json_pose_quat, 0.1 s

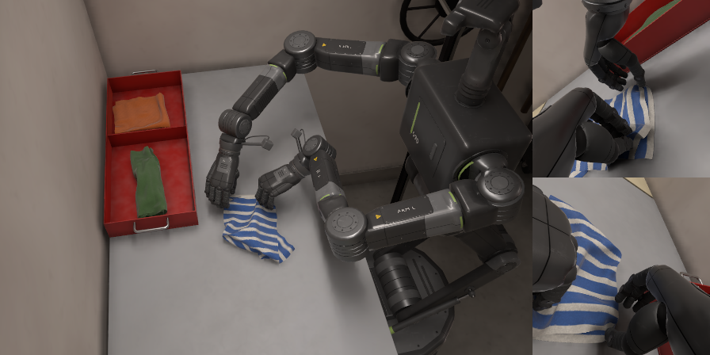R 566 -120 34, 1 3 -100, 53 85 3, 36, tips 15 21 124, 21 73 125, 4 72 125, -12 73 121, -27 75 109. L 462 -96 30, 23 3 -97, -96 -14 -24, 0, tips 15 -39 125, 21 -53 126, 4 -53 126, -13 -47 122, -27 -48 109. Base. Camera 647 752 1234, -13 -60 -79, -98 21 0
{"right": {"position": [0.566, -0.120, 0.034], "rotation": [0.003, 0.276, 0.961, 0.016], "gripper": 0.036, "thumb": [0.015, 0.021, 0.124], "index": [0.021, 0.073, 0.125], "middle": [0.004, 0.072, 0.125], "ring": [-0.012, 0.073, 0.121], "little": [-0.027, 0.075, 0.109]}, "left": {"position": [0.462, -0.096, 0.030], "rotation": [0.090, -0.750, 0.651, -0.078], "gripper": 0.000, "thumb": [0.015, -0.039, 0.125], "index": [0.021, -0.053, 0.126], "middle": [0.004, -0.053, 0.126], "ring": [-0.013, -0.047, 0.122], "little": [-0.027, -0.048, 0.109]}, "base": [0.000, 0.000, 0.000]}

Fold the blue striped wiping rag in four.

{"right": {"position": [0.565, -0.120, 0.026], "index": [0.021, 0.072, 0.125]}, "left": {"thumb": [0.021, -0.082, 0.100], "index": [0.019, -0.028, 0.114], "middle": [0.005, -0.039, 0.119], "ring": [-0.012, -0.047, 0.122], "little": [-0.027, -0.049, 0.109]}}
